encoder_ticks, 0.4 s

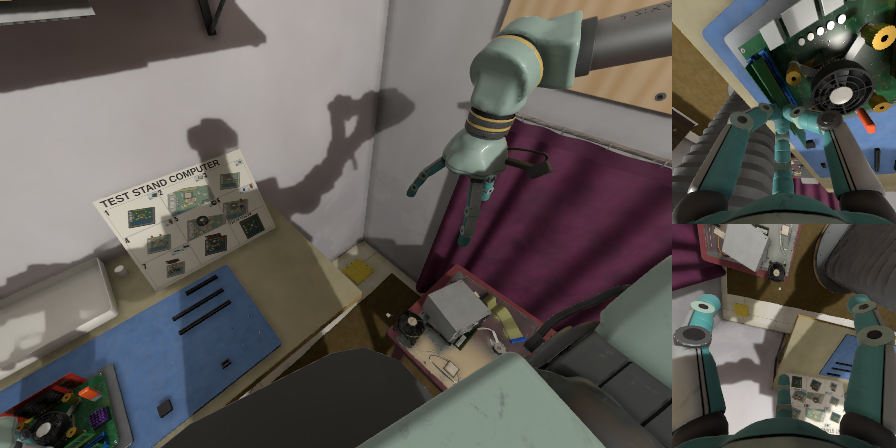R joints -8 125 5 123 -85 81 99, 340 -395 1146, 0 0 -100, 0 100 0, 142, tips 0 -82 147, 71 41 147, -71 41 147. L joints 65 77 -92 113 -119 83 29, 333 401 875, -12 -12 -99, 94 30 -15, 0, tips 0 7 145, 6 -5 146, -4 -5 145. Torso joints 435. Base. Camera 97 -35 1477, 63 -30 -71, -43 -90 0
1957,3471,2110,3452,1083,2971,3174,142,0,-82,147,71,41,147,-71,41,147,2792,2927,1005,3330,693,2990,2376,0,0,7,145,6,-5,146,-4,-5,145,435,0,0,2048

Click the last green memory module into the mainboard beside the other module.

1957,3471,2111,3452,1083,2971,3174,142,0,-82,147,71,41,147,-71,41,147,2767,2941,1013,3302,757,2929,2333,32,0,-17,129,-25,14,118,23,14,119,435,0,0,2048
